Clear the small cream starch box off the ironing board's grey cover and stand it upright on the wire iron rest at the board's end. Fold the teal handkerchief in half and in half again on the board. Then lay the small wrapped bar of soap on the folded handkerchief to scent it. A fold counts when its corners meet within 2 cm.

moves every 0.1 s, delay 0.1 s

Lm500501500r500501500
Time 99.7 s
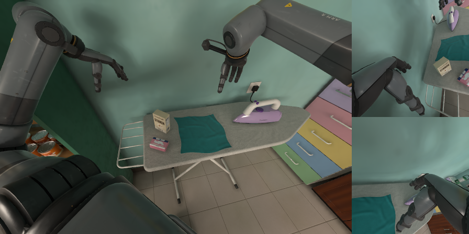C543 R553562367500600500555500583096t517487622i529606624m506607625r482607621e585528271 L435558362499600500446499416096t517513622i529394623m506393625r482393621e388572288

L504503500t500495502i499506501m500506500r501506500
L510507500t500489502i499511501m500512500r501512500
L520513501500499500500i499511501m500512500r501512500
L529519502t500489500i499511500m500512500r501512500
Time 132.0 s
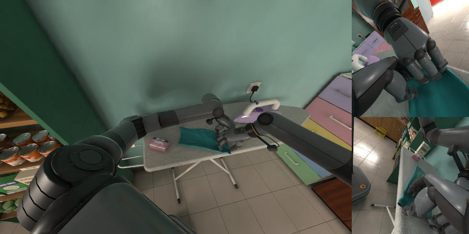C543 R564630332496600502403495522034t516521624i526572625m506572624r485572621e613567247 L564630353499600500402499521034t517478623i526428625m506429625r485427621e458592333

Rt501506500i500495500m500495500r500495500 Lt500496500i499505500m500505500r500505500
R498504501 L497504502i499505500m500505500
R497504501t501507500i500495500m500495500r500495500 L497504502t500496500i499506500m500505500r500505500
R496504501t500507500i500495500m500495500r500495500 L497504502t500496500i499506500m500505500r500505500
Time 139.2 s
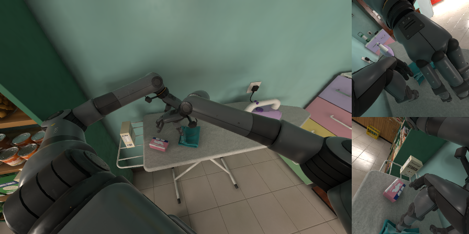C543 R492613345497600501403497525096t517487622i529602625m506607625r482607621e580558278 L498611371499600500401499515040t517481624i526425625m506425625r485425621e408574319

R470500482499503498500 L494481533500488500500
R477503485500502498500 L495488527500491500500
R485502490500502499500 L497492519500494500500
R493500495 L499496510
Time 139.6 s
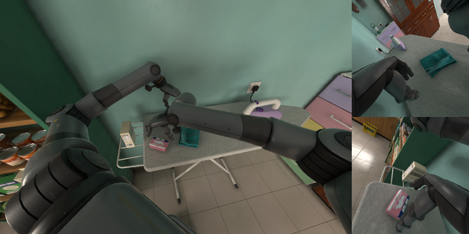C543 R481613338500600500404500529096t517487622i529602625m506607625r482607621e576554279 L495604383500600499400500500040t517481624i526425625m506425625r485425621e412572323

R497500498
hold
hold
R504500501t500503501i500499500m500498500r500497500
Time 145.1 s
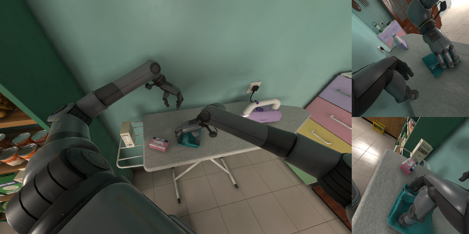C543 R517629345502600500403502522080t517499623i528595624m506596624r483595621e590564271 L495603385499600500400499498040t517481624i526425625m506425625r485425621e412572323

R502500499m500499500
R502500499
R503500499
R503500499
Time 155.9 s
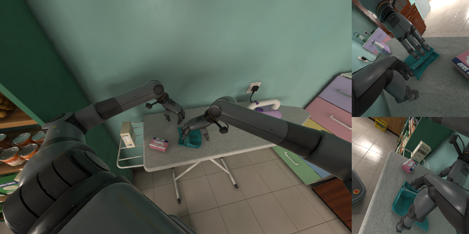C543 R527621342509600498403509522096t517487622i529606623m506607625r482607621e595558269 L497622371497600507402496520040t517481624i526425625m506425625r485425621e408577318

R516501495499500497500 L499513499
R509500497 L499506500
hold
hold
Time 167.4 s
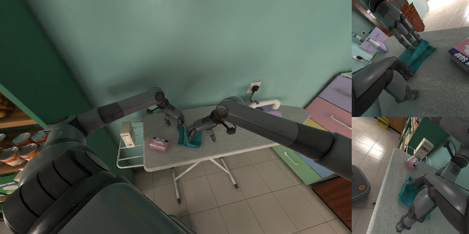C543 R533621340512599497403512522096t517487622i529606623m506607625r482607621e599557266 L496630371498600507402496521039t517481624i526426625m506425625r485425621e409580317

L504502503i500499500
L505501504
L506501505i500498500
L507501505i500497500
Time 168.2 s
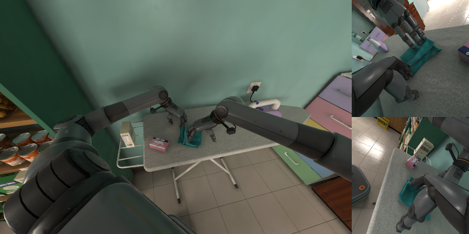C543 R533621340512599497403512522096t517487622i529606623m506607625r482607621e599557266 L500630374498600507402496522039t517481624i526426624m506425625r485425621e413581320

hold
hold
hold
hold
hold
hold
hold
hold
hold
Li500497501
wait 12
Li500498500
hold
hold
hold
L501498500
L501494500
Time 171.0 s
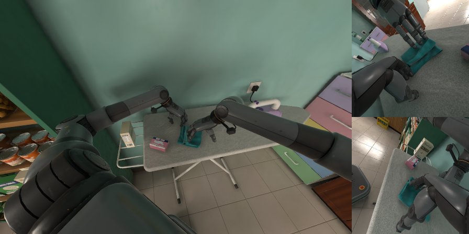C543 R533621340512599497403512522096t517487622i529606623m506607625r482607621e599557266 L501630375498600507402496522040t517481624i526425625m506425625r485425621e413582320

L503487499
L506482496i500501500
L513483492498500501500
L520488488496500501500i500502500
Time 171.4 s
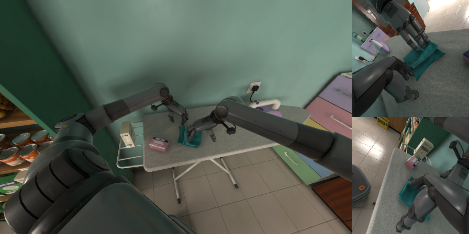C543 R533621340512599497403512522096t517487622i529606623m506607625r482607621e599557266 L502625374497600508402496521041t517481624i526423625m506425625r485425621e413580321

L525495487496500501500
L526500487497500501500
L522502490498500500500
L515503493498500500500
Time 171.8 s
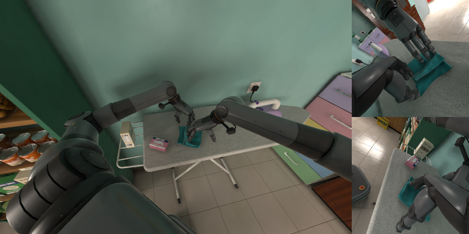C543 R533621340512599497403512522096t517487622i529606623m506607625r482607621e599557266 L510622369496600503402495521040t517481624i526425625m506425625r485425621e419582325

L507503497
L502501500
hold
hold
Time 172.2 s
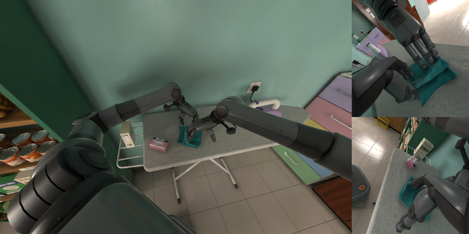C543 R533621340512599497403512522096t517487622i529606623m506607625r482607621e599557266 L516623367495600500402496522040t517481624i526425625m506425625r485425621e422583326

L500500499
hold
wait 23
L500499501
R496497502498503501500e497494503 L496495504500499500500
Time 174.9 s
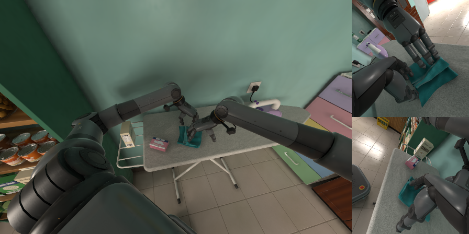C543 R533621340512599497403512522096t517487622i529606623m506607625r482607621e599557266 L516623367496600501402496522040t517481624i526425625m506425625r485425621e422583326

R491495506496508501500e493494506 L492491508500497499500
R487493509495512502500e489496510 L485487513500495499500
R483492510494514502500 L479484518500493499500
R482493511493515502500 L473484522500492499500
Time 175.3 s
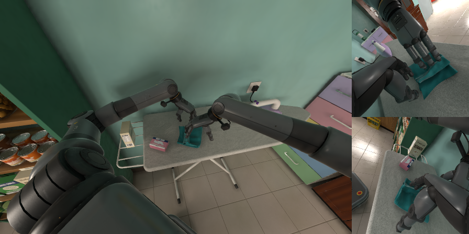C543 R528619343509599490407512534096t517487622i529606623m506607625r482607621e596555268 L511618371497600500401497516040t517481624i526425625m506425625r485425621e420581326

R481496512493515502500 L470485524500492499500e486487494
R481498512493515503500 L471488523500492499500e488487495
R481500512493516503500 L474490520500493499500e491491496
R481502512493516503500 L480493515500495499500e493493497
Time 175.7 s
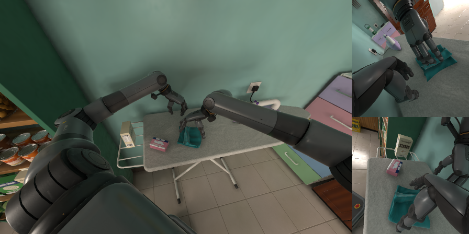C543 R520618347502597478416513553096t517487622i529606623m506607625r482607621e589554273 L499613381498600500400498504040t517481624i526425625m506425625r485425621e414576323

R482503512493515502500 L487495510500496500500
R486509511494513502500 L494497505
R490515509496510502500
R494516507498506501500
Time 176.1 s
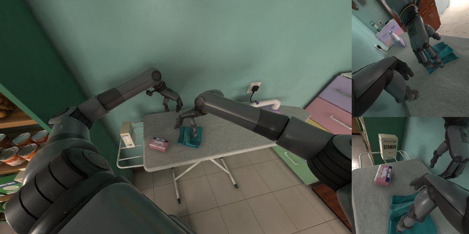C543 R513620352493595468429517568096t517487622i529606623m506607625r482607621e582555277 L494611385499600500400499500040t517481624i526425625m506425625r485425621e412574322

R497511505
R499506502
hold
hold
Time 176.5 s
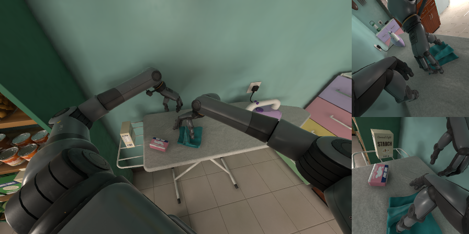C543 R511625354491594468431518570096t517487622i529606623m506607625r482607621e578558278 L494611385499600500400499500040t517481624i526425625m506425625r485425621e412574322

hold
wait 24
R500503500
R500506500
R500505500
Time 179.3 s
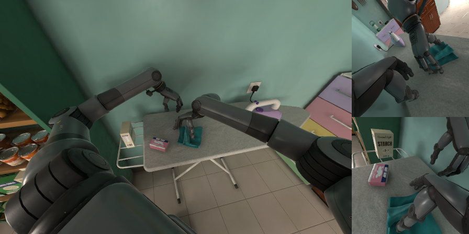C543 R511625354491594468431517570096t517487622i529606623m506607625r482607621e578559278 L494611385499600500400499500040t517481624i526425625m506425625r485425621e412574322

R500502499
R499502496r500501500
R499502494
R498502491
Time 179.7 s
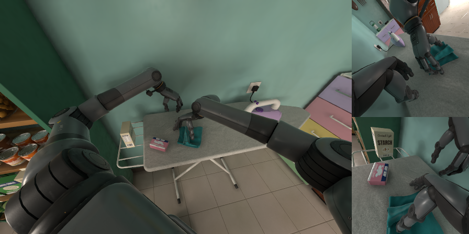C543 R511626353491594468431517570096t517487622i529606623m506607625r482607621e579559278 L494611385499600500400499500040t517481624i526425625m506425625r485425621e412574322

R499501488
R499501487
R500501487r500498500
R500501487r500497500
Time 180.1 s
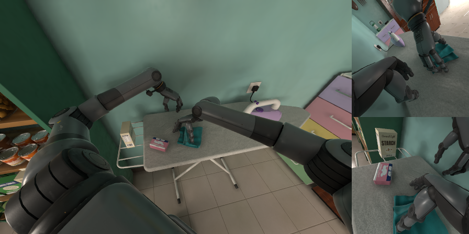C543 R511626349491595469431517570096t517487622i529606623m506607625r482609621e582558276 L494611385499600500400499500040t517481624i526425625m506425625r485425621e412574322

R500501488r500497501
R500501493r500497501
R500501497e501497499
Rr500497501e499497501
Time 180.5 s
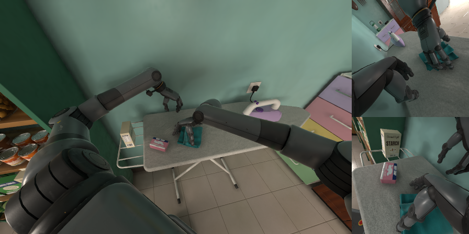C543 R510626345491595469431517570096t517487622i529606623m506607625r482608620e585558275 L494611385499600500400499500040t517481624i526425625m506425625r485425621e412574322

Rr500497501
Rr500497501
hold
hold
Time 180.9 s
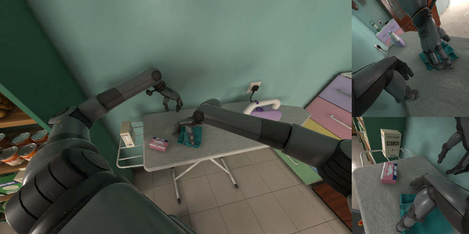C543 R511626345491595469431517570096t517487622i529606623m506607625r482608621e586556275 L494611385499600500400499500040t517481624i526425625m506425625r485425621e412574322

hold
hold
Rr500496501
hold
Rr500496502
hold
hold
hold
hold
hold
Rr500497500
hold
hold
Rr500498501
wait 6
Rr500498500
hold
hold
hold
hold
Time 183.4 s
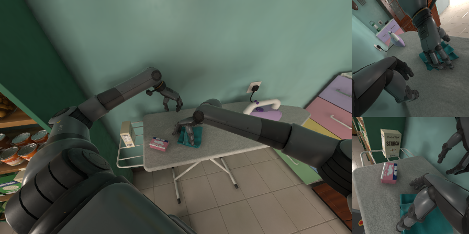C543 R511626345491595469431517570096t517487622i529606623m506607625r482607621e586556275 L494611385499600500400499500040t517481624i526425625m506425625r485425621e412574323

Rr500499501
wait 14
Rr500499500
hold
hold
hold
hold
hold
hold
hold
hold
hold
hold
hold
hold
hold
R501497502t500509502i500498501m500498500r500497500
R501492504499499500500t500515502i499493501m500492500r501492500
R500490506501495500500t500517502i499489502m500488500r501488500
R500491506503491499500t500513500i499488500m500488500r501488500
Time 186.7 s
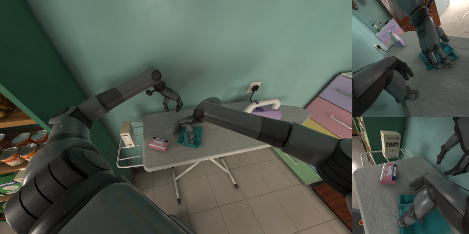C543 R511624346491594468430517570093t517495623i529603624m506604625r482603621e585556275 L494611385499600500400499500040t517481624i526425625m506425625r485425621e412574322

R500493507505488499500t500511500i499489500m500488500r501488500
R500496507505487499500t500512500i499490500m500488500r501488500
R500499507505486499500t500508500i499488500m500488500r501488500
R499501507505486498500t500506500i499489500m500489500r501490500
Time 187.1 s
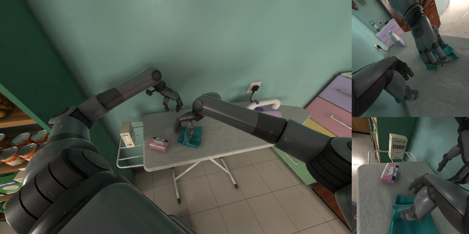C543 R511621349497596473420514558061t517511624i527588625m506588625r484587621e582557277 L494611385499600500400499500040t517481624i526425625m506425625r485425621e412574322

R500501508506487498500t500508499i500498500m500499500r500497500
R500501508506487499500t500499500i500499500m500498500r500499500
R500501507505486499500t500503499i500496499m500497499r500496500e487500505
R500501507505486499500t501512498i499488499m500493499r501493500
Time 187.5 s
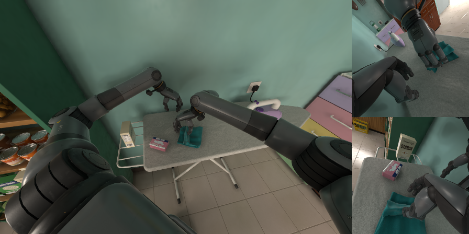C543 R511622353505598482409512540046t517518623i527580625m506580625r485579621e577559279 L494611385499600500400499500040t517481624i526425625m506425625r485425621e412574322

R499501507505486498500t500501500i500499500m500499500r500498500
R500501507505487498500t500495501i500502501m500500501r500502500
R500500507506487499500i500504500r500503500
R500500507506487499500i500501500
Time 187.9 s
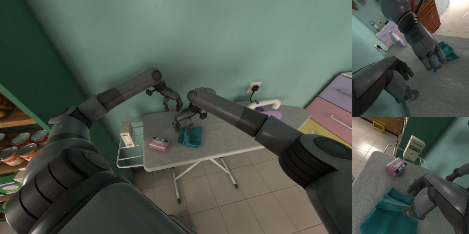C543 R511622356510599491403512521042t517519623i526576625m506577625r485577621e571559281 L494611385499600500400499500040t517481624i526425625m506425625r485425621e412574322

R500501506505488499500t500499500
R500501505503491499500
R500500502502495499500
hold
